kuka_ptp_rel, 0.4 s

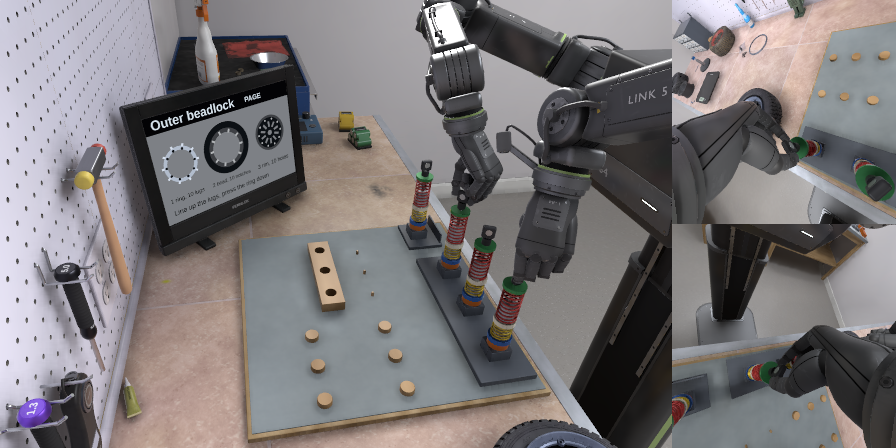R joints 112 34 -103 116 124 -70 -58, 371 -58 191, 18 -21 -96, -64 72 -27, 8, tips 12 24 105, 13 53 106, 6 37 61, -8 34 54, -18 33 49. L joints 141 31 -130 134 104 -73 141, 371 133 191, -15 -24 -96, -53 -80 28, 9, tips 13 -24 104, 13 -54 105, 5 -37 61, -8 -33 55, -18 -33 49. Torso joints 768. Base. Camera 717 581 601, -16 -81 -57, -98 18 3

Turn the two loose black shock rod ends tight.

R: PTP_REL {A1 8.33, A2 2.36, A3 -7.67, A4 5.95, A5 -6.84, A6 12.62, A7 35.83}
R: GRIP(0.0)
R: SET_thumb({thumb_x 0.2, thumb_y 4.0, thumb_z -1.5})
R: SET_index({index_x 0.5, index_y -4.0, index_z -2.4})
R: SET_middle({middle_x 0.0, middle_y 0.3, middle_z -2.3})
R: SET_ring({ring_x 0.0, ring_y 0.0, ring_z -1.2})
R: SET_little({little_x 0.4, little_y 0.0, little_z -1.7})
L: PTP_REL {A1 -0.27, A2 7.58, A3 0.72, A4 3.75, A5 -9.99, A6 5.98, A7 -31.16}
L: GRIP(0.0)
L: SET_thumb({thumb_x 0.1, thumb_y -5.0, thumb_z -1.6})
L: SET_index({index_x 0.2, index_y 5.5, index_z -2.5})
L: SET_middle({middle_x 0.1, middle_y -0.1, middle_z -2.3})
L: SET_ring({ring_x 0.0, ring_y 0.0, ring_z -1.2})
L: SET_little({little_x 1.0, little_y -1.0, little_z -1.4})
SET_torso({t1 -1.7})
